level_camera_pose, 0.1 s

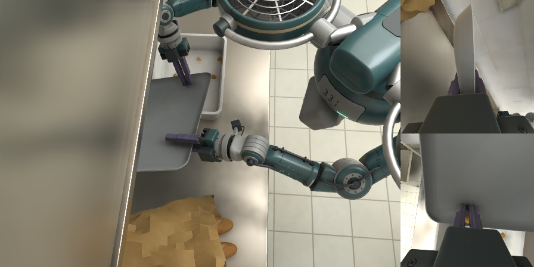R -102 1007 612, 24 89 -39, -96 27 4, 7. L -128 914 376, -90 36 26, -24 -89 38, 18. Camera 2055, -6 92 40, 100 6 0
R475752403524589461404527504007 L468729344410536526476411538018

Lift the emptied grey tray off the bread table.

R475752407524589461404527504009 L468728344410534527477410536012
